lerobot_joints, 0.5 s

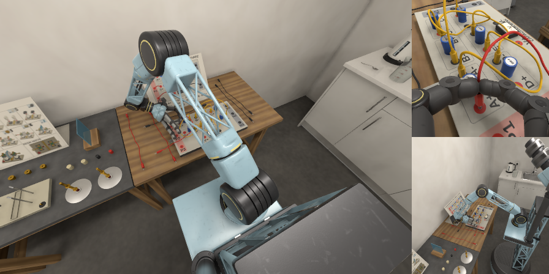R joints -10 54 16 91 -44 96 -104, 628 43 73, -41 -78 -48, -88 48 -2, 0, tips 0 -13 158, 30 119 162, 0 7 161, -30 125 156. Torso joints 510. Base. Camera 4 173 789, 51 -24 -83, -43 -90 0
{"j1.pos": -9.9, "j2.pos": 54.4, "j3.pos": 15.7, "j4.pos": 91.0, "j5.pos": -43.7, "j6.pos": 96.0, "j7.pos": -104.0, "grip.pos": 0, "thumb_x.pos": 0.0, "thumb_y.pos": -13.3, "thumb_z.pos": 158.0, "index_x.pos": 30.3, "index_y.pos": 119.3, "index_z.pos": 161.7, "middle_x.pos": 0.0, "middle_y.pos": 6.9, "middle_z.pos": 160.6, "ring_x.pos": -30.3, "ring_y.pos": 125.3, "ring_z.pos": 156.4, "t1.pos": 510.0, "forward.pos": 0.0, "left.pos": 0.0, "turn_left.pos": 0.0}

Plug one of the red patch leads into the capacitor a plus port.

{"j1.pos": -8.9, "j2.pos": 55.4, "j3.pos": 17.2, "j4.pos": 89.4, "j5.pos": -42.4, "j6.pos": 96.0, "j7.pos": -107.9, "grip.pos": 0, "thumb_x.pos": 0.0, "thumb_y.pos": -5.7, "thumb_z.pos": 153.6, "index_x.pos": 30.3, "index_y.pos": 124.6, "index_z.pos": 156.4, "middle_x.pos": 0.0, "middle_y.pos": -5.5, "middle_z.pos": 153.2, "ring_x.pos": -30.3, "ring_y.pos": 128.5, "ring_z.pos": 153.1, "t1.pos": 509.1, "forward.pos": 0.0, "left.pos": 0.0, "turn_left.pos": 0.0}
